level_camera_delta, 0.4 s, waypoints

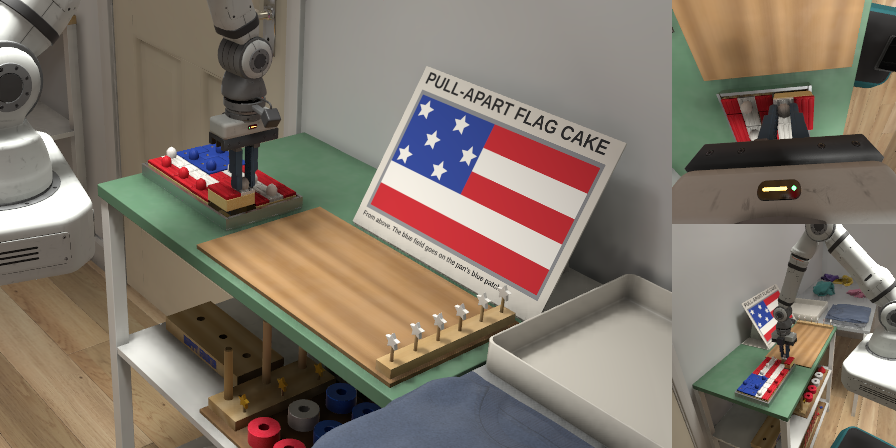R -125 724 1596, -1 100 0, -78 -1 -63, 17. Base. Camera 803, 2 45 89, 100 -5 0

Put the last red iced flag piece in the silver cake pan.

R500528504500498500483 B500500500
